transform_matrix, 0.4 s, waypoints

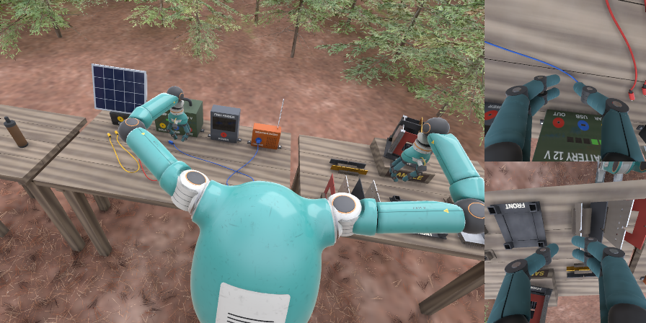R 358 -513 249, 1 0 -100, 1 100 0, 20, tips 0 -19 145, 12 18 147, -12 18 147. L 553 442 113, -1 -1 -100, -10 100 -1, 20, tips 0 21 145, 12 -16 146, -12 -16 145. Base. Camera -442 47 950, 73 5 -68, 15 -99 8
right matrix: -1.000 0.011 0.006 0.358 0.011 1.000 0.001 -0.513 -0.006 0.001 -1.000 0.249; gripper: 0.020; thumb: 0.000 -0.019 0.145; index: 0.012 0.018 0.147; middle: -0.012 0.018 0.147
left matrix: -0.995 -0.098 -0.011 0.553 -0.098 0.995 -0.008 0.442 0.012 -0.007 -1.000 0.113; gripper: 0.020; thumb: 0.000 0.021 0.145; index: 0.012 -0.016 0.146; middle: -0.012 -0.016 0.145
base: 0.000 0.000 0.000

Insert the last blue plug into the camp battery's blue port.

left matrix: -0.673 -0.739 -0.006 0.597 -0.739 0.673 -0.001 0.500 0.005 0.004 -1.000 0.083; gripper: 0.022; thumb: 0.000 0.020 0.145; index: 0.012 -0.019 0.147; middle: -0.012 -0.019 0.147
